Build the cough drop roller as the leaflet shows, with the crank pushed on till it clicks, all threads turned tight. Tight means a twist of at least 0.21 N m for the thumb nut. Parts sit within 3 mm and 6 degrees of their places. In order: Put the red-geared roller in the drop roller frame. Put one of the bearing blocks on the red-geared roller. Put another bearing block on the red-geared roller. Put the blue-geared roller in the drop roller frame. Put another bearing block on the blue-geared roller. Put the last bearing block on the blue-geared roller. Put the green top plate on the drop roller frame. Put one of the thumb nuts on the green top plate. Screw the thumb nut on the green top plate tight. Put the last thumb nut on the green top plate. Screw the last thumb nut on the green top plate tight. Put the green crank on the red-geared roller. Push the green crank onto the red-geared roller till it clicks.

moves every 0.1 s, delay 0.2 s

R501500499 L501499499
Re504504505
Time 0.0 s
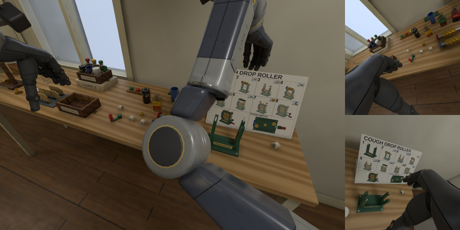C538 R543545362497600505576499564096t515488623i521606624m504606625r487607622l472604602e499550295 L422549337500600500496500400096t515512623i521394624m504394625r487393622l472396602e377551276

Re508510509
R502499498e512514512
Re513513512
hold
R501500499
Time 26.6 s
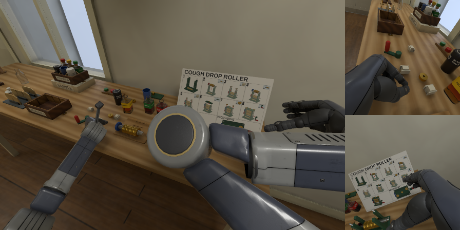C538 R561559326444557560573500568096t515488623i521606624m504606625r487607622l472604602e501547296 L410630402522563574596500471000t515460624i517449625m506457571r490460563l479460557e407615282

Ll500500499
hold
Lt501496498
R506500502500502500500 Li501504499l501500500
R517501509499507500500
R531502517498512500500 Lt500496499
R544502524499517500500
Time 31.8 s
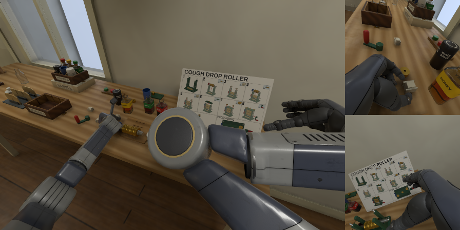C538 R561559326444557560573500568096t515488623i521606624m504606625r487607622l472604602e501548296 L417638420521563575596500473017t515475624i515431625m506457574r490460566l478461559e416607298

Lt500497500i500504500
Lt500496500i500504500
Li500504500
Lt500496500i501504500
Lt500498499i500503499
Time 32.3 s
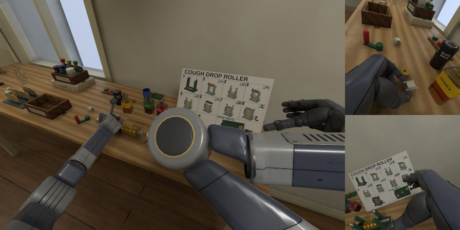C538 R561559326444557560573500568096t515488623i521606624m504606625r487607622l472604602e501548296 L417638420521563575596500473010t515471624i515435626m506457574r490460566l478461559e416607298

Lt501491498i502510497m500500498r500499498l501499499
Lt501484495i502517494m500500497r500500497l501500497
Lt502481494i503518493m500500497l501500497
L501495499t502480493i503519493m500500497r500500497l501500497e498496502
L500490498t502481494m500500497r500500497e496495501
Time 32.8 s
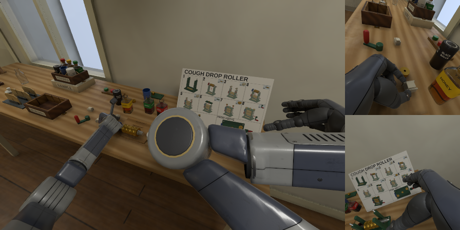C538 R561559326444557560573500568096t515488623i521606624m504606625r487607622l472604602e501548296 L417638420521563574596500473008t515470624i516438625m506457571r490460563l479461557e416607298

L499484496m500500497r500500497l500500498
L499481493m500500497r500500497l500500498
L499481493
L499485493m500500497r499499497l500499498
hold
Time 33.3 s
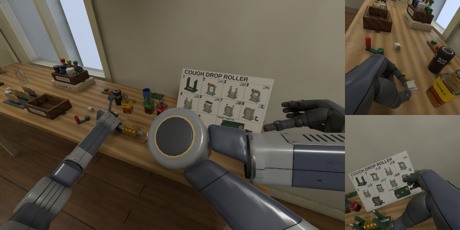C538 R561559326444557560573500568096t515488623i521606624m504606625r487607622l472604602e501548296 L416630418521563575596500473008t515470624i516438625m506456567r491460559l479461553e413606297

L501498498m500500497
L501499499m500499498r500499499l500499499
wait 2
Lm500499499r500499499l500499499
hold
L501498499
hold
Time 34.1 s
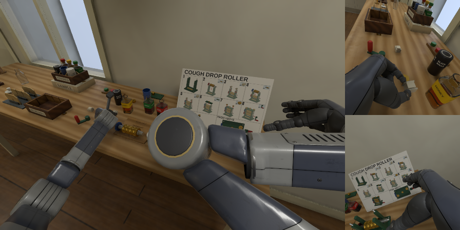C538 R561559326444557560573500568096t515488623i521606624m504606625r487607622l472604602e501548296 L417629418521563575596500473008t515470624i516438625m506455563r490458556l478458551e413606296

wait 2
L504486498500503499500
L510472497500506497500
L516463497500508495500e491489503
L524461497501510495500e492488504
L535471498505510496500e500497502
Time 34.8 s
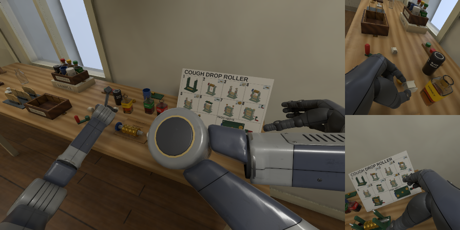C538 R561559326444557560573500568096t515488623i521606624m504606625r487607622l472604602e501548296 L422617417532562572593495463008t515470624i516438625m506455563r490458556l478458551e410604296

L543483497509509497500e507507499
L547490491508507498500e510511497
L547490483505504500500e511511498
L544488475502500501500e512509500
L541487470499498501500e512505503
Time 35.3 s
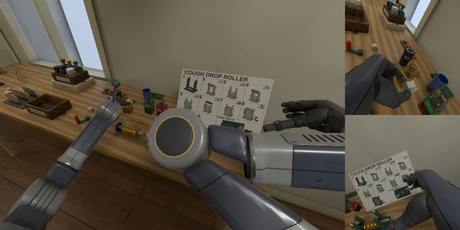C538 R561559326444557560573500568096t515488623i521606624m504606625r487607622l472604602e501548296 L444608413543552574587496452008t515470624i516438625m506455563r490458556l478458551e413607296

L540486469498498501500e513501506
L540487469498497502500e515500508
L540487470498497502500e518498511
L540486470497498502500e520495513
L540486469497498502500e522493514
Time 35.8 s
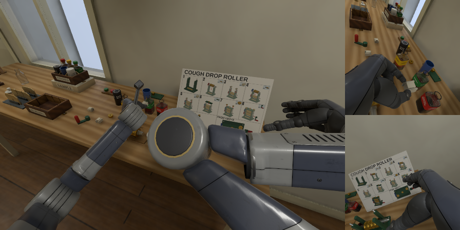C538 R561559326444557560573500568096t515488623i521606624m504606625r487607622l472604602e501548296 L466601397538555574590497456008t515470624i516438625m506455563r490458556l478458551e420608299

L540486469498497502500e525492514
L540486469498497501500e528490515
L539488469498497501500e530489514
L538492471498497502500
L534498474498498502500
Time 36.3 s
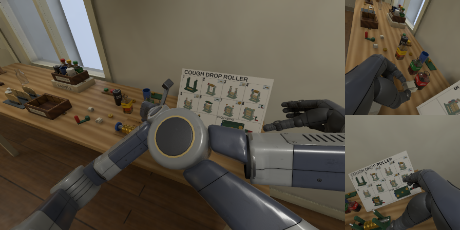C538 R561559326444557560573500568096t515488623i521606624m504606625r487607622l472604602e500548296 L487594380533559574592498461008t515470624i516438625m506455563r490458556l478458551e434604306

L521509483
L509517492499500500500t503480493i503518494r500499499
L502513498
hold
L499500499
